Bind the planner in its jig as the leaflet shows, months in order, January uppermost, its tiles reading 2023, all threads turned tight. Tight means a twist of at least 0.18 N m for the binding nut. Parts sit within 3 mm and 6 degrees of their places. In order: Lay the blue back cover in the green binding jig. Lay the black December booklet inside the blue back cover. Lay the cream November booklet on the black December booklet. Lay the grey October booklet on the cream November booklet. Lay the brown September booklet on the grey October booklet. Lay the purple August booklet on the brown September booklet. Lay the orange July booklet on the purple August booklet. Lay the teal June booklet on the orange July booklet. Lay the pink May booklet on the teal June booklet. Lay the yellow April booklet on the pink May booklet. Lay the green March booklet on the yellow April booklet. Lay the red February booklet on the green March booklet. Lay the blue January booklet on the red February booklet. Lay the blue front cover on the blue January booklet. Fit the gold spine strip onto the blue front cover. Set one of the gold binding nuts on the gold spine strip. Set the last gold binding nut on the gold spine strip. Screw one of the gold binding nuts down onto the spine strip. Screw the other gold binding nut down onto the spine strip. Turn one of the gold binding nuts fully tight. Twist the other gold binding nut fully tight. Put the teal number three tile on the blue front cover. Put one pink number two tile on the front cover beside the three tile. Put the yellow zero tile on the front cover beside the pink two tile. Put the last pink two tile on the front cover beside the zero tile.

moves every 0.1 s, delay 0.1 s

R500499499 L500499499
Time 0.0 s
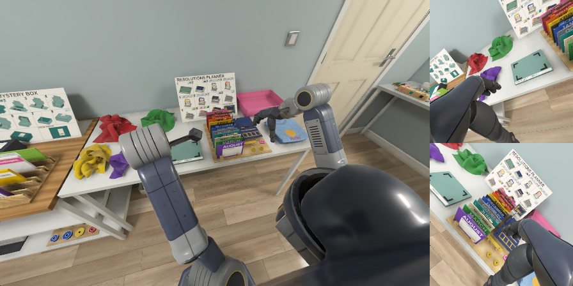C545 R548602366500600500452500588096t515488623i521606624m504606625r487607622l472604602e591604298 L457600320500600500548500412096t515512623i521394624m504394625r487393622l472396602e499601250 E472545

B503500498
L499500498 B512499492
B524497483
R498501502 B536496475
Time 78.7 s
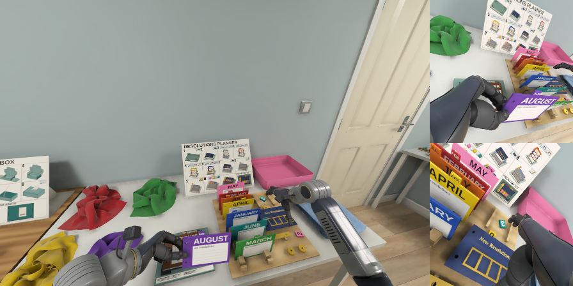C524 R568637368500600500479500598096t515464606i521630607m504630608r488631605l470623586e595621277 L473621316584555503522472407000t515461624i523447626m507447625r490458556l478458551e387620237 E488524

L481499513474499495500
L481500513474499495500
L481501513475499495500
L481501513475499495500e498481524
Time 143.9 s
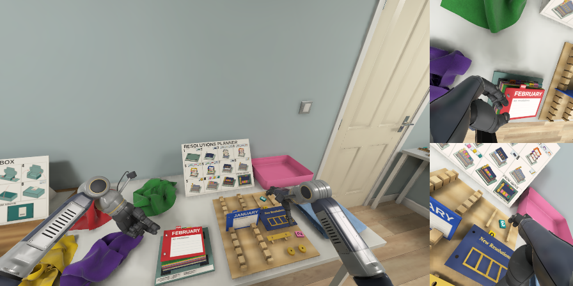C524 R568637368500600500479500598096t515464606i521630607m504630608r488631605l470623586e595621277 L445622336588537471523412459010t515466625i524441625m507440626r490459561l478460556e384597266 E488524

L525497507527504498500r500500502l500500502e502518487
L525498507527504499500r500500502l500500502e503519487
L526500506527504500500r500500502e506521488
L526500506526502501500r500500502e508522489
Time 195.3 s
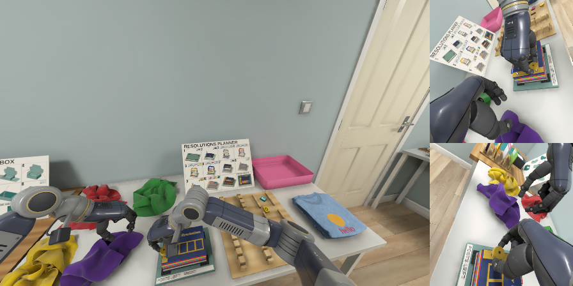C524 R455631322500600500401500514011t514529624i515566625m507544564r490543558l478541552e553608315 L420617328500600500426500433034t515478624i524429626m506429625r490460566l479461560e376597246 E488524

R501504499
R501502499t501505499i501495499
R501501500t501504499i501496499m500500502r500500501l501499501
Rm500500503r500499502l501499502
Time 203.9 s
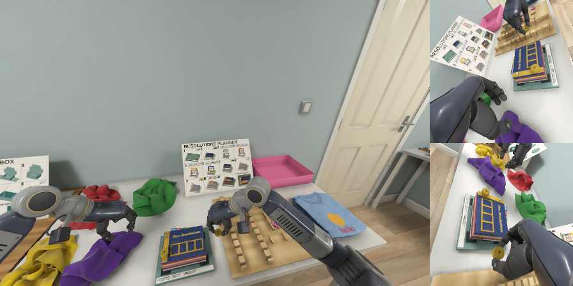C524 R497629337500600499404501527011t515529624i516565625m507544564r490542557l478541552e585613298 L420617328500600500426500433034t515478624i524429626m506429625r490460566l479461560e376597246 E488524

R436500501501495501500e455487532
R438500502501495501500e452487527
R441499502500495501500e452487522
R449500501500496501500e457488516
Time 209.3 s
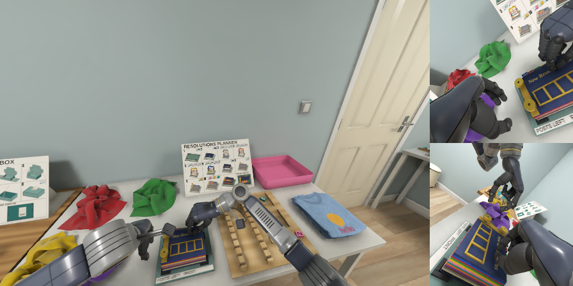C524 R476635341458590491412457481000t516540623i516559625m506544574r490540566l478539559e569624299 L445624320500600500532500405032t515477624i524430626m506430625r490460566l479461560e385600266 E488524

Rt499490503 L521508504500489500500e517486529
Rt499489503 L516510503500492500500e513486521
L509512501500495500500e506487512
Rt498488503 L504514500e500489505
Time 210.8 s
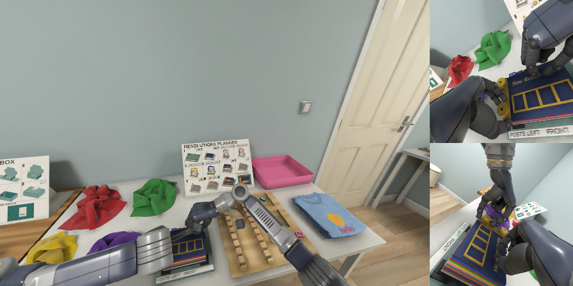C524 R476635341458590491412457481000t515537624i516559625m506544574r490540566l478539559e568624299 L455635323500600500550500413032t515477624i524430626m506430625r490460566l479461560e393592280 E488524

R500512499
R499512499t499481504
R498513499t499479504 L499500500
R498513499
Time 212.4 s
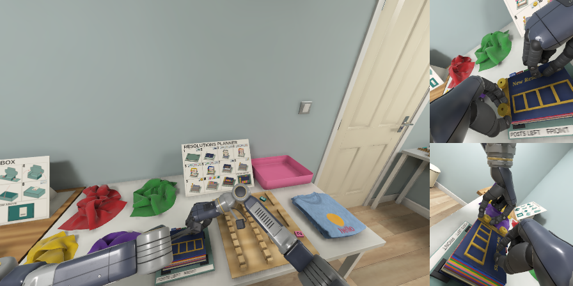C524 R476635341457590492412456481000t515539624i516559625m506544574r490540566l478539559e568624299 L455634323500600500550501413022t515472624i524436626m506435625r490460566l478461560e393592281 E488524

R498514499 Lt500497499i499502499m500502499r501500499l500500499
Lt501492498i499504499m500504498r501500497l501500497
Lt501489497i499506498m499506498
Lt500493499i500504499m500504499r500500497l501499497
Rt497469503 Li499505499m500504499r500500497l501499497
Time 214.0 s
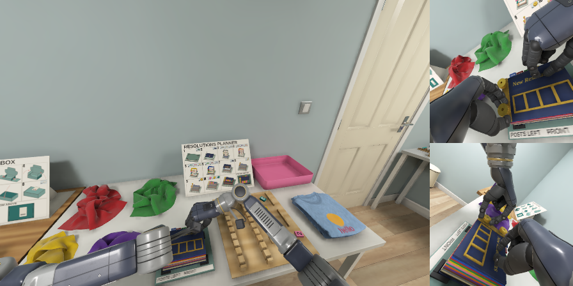C524 R476635341457590492412456481000t515538623i516559625m506544574r490540566l478539559e568624300 L455634323500600500550500413019t515471624i524437625m506437625r490459557l478458552e393592281 E488524

L500501500500523500500
L500500500499537500500r500499500e469489469
L500501500499548500500t501491498i499504499m500504499
L500501500500550499500t501490497i499505498m500505498e469482458
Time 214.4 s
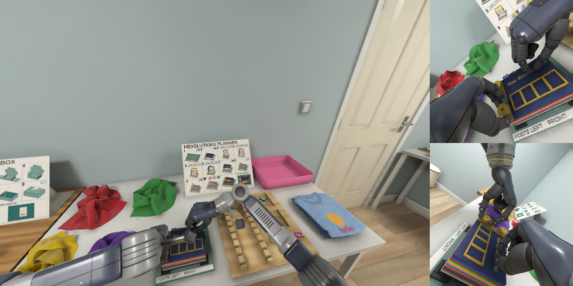C524 R476635341457590491412456481000t515537624i516559625m506544574r490540566l478539559e568624300 L455634323499600499520500402019t515471624i524437625m506436625r490457556l478458551e386589273 E488524

L500500500500547499500t501488497i499506498e476474467
L500501500500543499500e485469479
L500501500500540499500t500489497r500500499e491467489
L500500500500537499500e497477497
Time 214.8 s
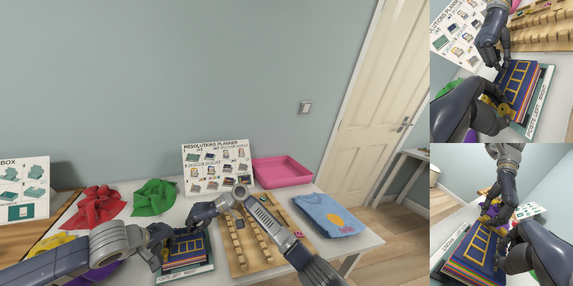C524 R476635341457590491412456481000t515537624i516559625m506544574r490540566l478539559e568624300 L455634323499600499451499413018t516470624i524437625m506437625r490457556l478458551e375579260 E488524

L500500501500535499500
L500500501500537499500
L500500500500540500500
L501500500500544500500e515518524
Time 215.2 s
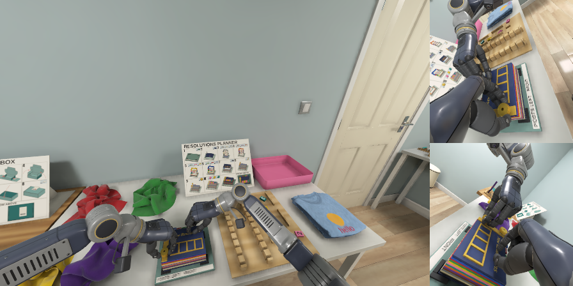C524 R476634341457590492412456481000t515537624i516559625m506544574r490540566l478539559e568624300 L455634323500600500412500453018t516470624i524437625m506437625r490457556l478458551e375576260 E488524

L501500500499549500500
Rt498468502 L501500500500553500500t499491498i499505499e526505538
L501500500500555500500t499489497i499506499
L501500500500553500500e535495541
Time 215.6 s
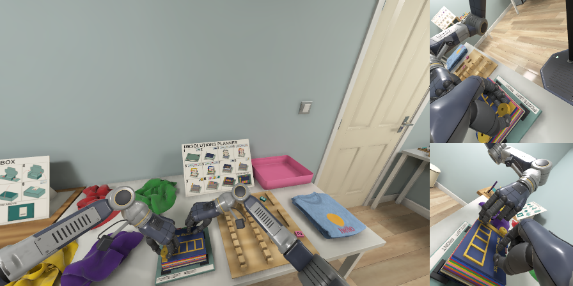C524 R476635341457590491412456481000t515537624i516559625m506544574r490540566l478539559e568624300 L455634323500600500403500523019t516470624i524437625m506437625r490457556l478458551e384583273 E488524

L501500500499546500500
L501500500499530501500t500492498i499504499m500503499
Rt497468504 L501500500500500501500t500498500i500501500m500501500e501499501
R500513498 L500500500501473501500t500501500i500499500m500499500e481501483
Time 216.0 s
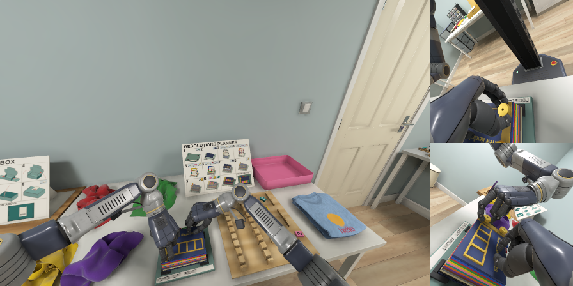C524 R476635341457590491412456481000t516537622i516559625m506544574r490540566l478539559e568624299 L455634323501600499437501577019t515471624i524437626m506437625r490457556l478458551e396581286 E488524

Rt497468504 L500501500500456501500t500502500i500497500m500497500
L500501500500448501500t501503500i500496500m500496500e468505463
Rt498469503 L500500500500445500500t501503500i500496500m500496500e467499457
L500500500501447500500i500496500r500500501l500500501
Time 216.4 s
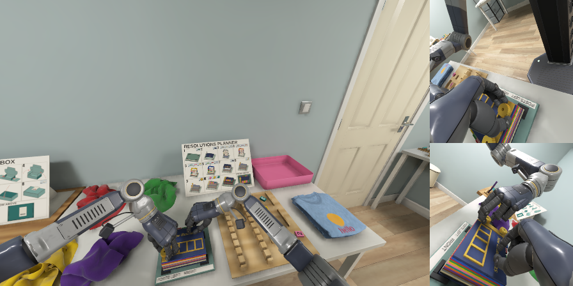C524 R476635341457590492412456481000t515537623i516559625m506544574r490540566l478539559e568624299 L455634323499600500405499530024t515473624i524435626m507434625r490457556l478458551e385582275 E488524

Rt499470503 L500500500501452500500m500498500r500500503e480486469
Rt499470504 L500500500501457499500r500501504l501502505e486472478
Rt499470504 L500500500500461500500t499500500r500502507l500501504
Rt499471504 L500500500500465500500r500501504
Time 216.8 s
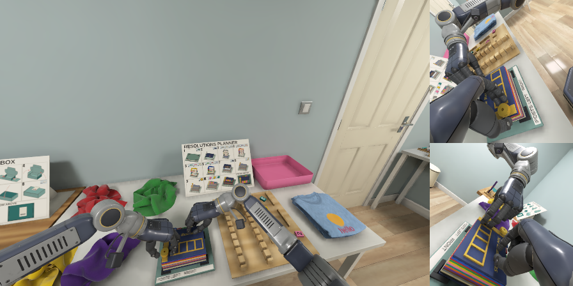C524 R476635341457590492412456481000t515537623i516559625m506544574r490540566l478539559e568624300 L455634323499600500409499458030t516476624i524431626m507431625r490458558l478459553e376575261 E488524

L501500499500467500500r499499503l501502503e499486498
Re498504497 L501501499500466500500r500500502l501502503e500514500
L501501500500462500500r500500502l501501503e502541504
L500499502501459500500e510554511
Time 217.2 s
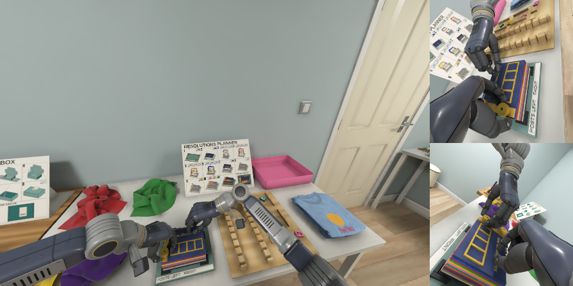C524 R476635341457590492412456481000t515538624i516559625m506544574r490540566l478539559e568624300 L455634323499600499443499418030t515476624i524431626m507431625r490458563l479461558e375571260 E488524

L500499502501455500500r500501501
L500500501500450500500r500501501
Rt499470502 L500500501500451501500t500495500i500506500m500505500r500501501
L500501500500457501500e535511539
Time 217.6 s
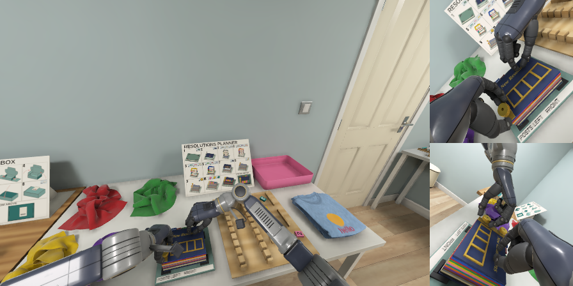C524 R476635341457590492412456481000t515538624i516559625m506544574r490540566l478539559e568624300 L455634323501600500507500400030t515476624i524431626m507431625r490460565l479461559e382588269 E488524

L500501500500470501500t500495500i500506500m500505500
Rt499470503 L500500499499486501500t500498499i499502499m500500499
Lt501493498i499503499m500502499r500500499l500500499
L500501500499500501500t502489497i499505498m499504498r500500497l500500497
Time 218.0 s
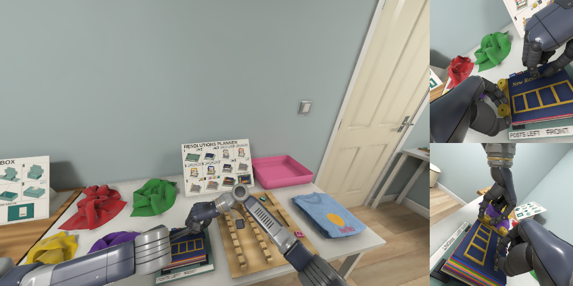C524 R476635341457590492412456481000t516538622i516559625m506544574r490540566l478539559e568624299 L455634323501600501550500413022t514472625i524436626m507435625r490460566l479461559e393591280 E488524

Lt501492498i499504499m499504499l501500497
L499500500t501492498i499505499r500500497
Lm500503499r500500497l501499498
Rt499470504 Ll500500498
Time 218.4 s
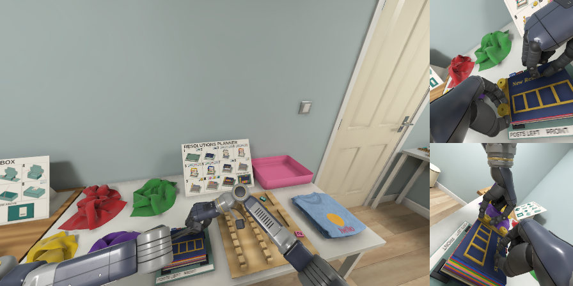C524 R476635341457590492412456481000t515537622i516559625m506544574r490540566l478539559e568624299 L455634323500600500550500413020t515471624i523437625m506436625r490460563l479461556e393591281 E488524

Lr500500497l500500498
Lr500500497l500500498
Rt499471504 Lt501491498m500504499l500499498
Rt499472505 Lt501489497i499506498r500499498l500499498
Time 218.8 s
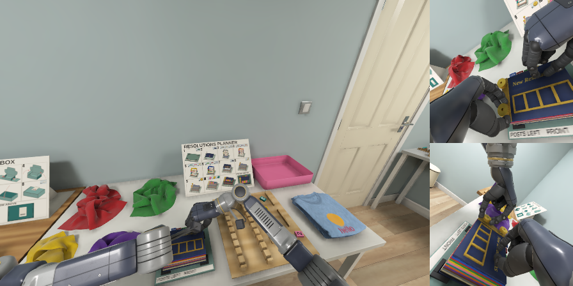C524 R476635341457590492412456481000t515537622i516559625m506544574r490540566l478539559e568624299 L455634323500600500550500413020t515471624i523437626m506436625r491460559l479460554e393591281 E488524

L500500500500504500500t501488497m500505498
Rt499473505 L500500500500518500500r499499499l500499499
Rt499472504 L500500500500533500500t500490498m500504499r499499499l500499499e471491472
Rt499471503 L499501500500545500500i500505499
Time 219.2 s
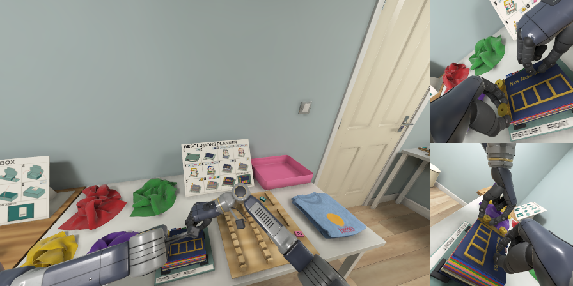C524 R476635341457590492412456481000t516539624i516559625m506544574r490540566l478539559e568624299 L455634323499600500533500405019t515471624i523437625m506436624r490459557l479459552e390591278 E488524

L500501500500551499500t500489497r500499499l500499499e467484456
Rt499471503 L500500500499549499500t500488497i499506499m500504499r500499499e473474464
Rt499471503 L500501500499544499500i499506498e482470476
Rt499471503 L500501500500540499500t499488497m500505498r500499499e491469487
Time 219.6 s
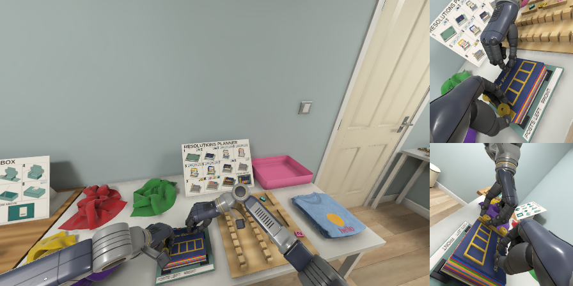C524 R476635341457590492412456481000t516538624i516559625m506544574r490540566l478539559e568624300 L455634323499600499462499408019t515470624i524437626m506436625r490458556l478458551e377582262 E488524

Rt499470503 L500500500500537499500t499489497e496474495
L500500501500535499500
L500500501500537499500
L500500501500540499500
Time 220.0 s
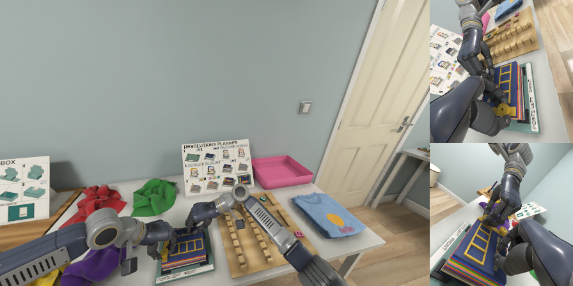C524 R476635341457590492412456481000t516538623i516559625m506544574r490540566l478539559e568624299 L455634323499600500418499442018t515470624i524438625m506437625r490457556l478458551e375574259 E488524

L501500501500542499500e512519520
Rt499470503 L501500501499547500500
L501500500499553500500e525507538
L501500500499555500500
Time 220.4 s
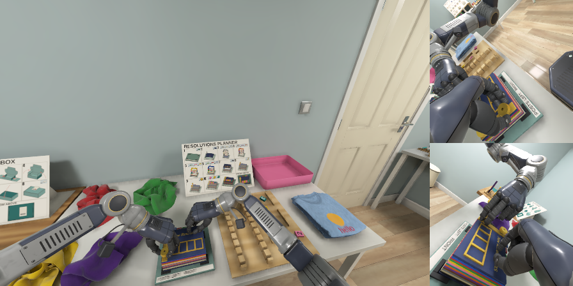C524 R476635341457590492412456481000t516538623i516559625m506544574r490540566l478539559e568624300 L455634323499600500400499506018t515470624i524437625m506437625r490457556l478458551e380581267 E488524

Rt499469504 L501500500499554500500e535497542
L501500500499548500500
Rt499470504 L501500500499538500500t499491498i499505499m500504499
L501500500499510500500t499497499i500502499m500501499e510497510
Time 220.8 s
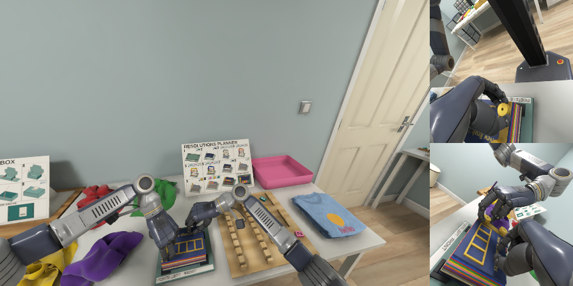C524 R476635341457590492412456481000t516538623i516559625m506544574r490540566l478539559e568624299 L455634323500600500432500573018t515470624i524437625m506437625r490457556l478458551e393581283 E488524

Rt499471504 L501500500500480501500t500501500i500499500m500499500
L501500499500460501500t500502500i500498500m500498500e473505473
L501500499500450500500t501503500i500497500m500497500
Rt499472504 L500500500500446500500t501503500i500496500m500496500e468501460
